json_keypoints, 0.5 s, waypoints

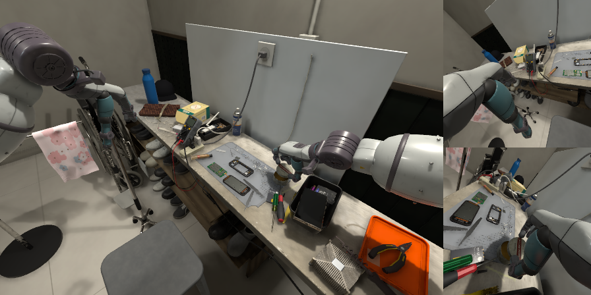R 826 -187 53, 18 4 -98, 83 53 18, 33, tips 23 21 139, 24 93 137, 9 56 79. L 726 346 275, 0 0 -100, -100 0 0, 119, tips 22 14 152, 30 -130 154, 6 -130 154. Camera 261 7 575, 79 7 -60, 8 -100 0
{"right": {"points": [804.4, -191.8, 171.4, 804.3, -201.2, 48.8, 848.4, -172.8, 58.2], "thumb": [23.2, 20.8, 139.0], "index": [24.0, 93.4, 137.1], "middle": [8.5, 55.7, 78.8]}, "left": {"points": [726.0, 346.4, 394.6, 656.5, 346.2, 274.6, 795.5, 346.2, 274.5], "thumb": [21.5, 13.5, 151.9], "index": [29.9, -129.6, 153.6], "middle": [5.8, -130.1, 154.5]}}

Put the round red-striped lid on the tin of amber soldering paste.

{"right": {"points": [788.6, -188.8, 166.0, 796.7, -190.8, 44.8, 827.9, -170.4, 52.5], "thumb": [22.7, 29.2, 137.8], "index": [25.0, 85.4, 135.1], "middle": [8.5, 55.7, 78.6]}, "left": {"points": [726.0, 346.3, 394.6, 656.5, 346.3, 274.6, 795.5, 346.3, 274.6]}}
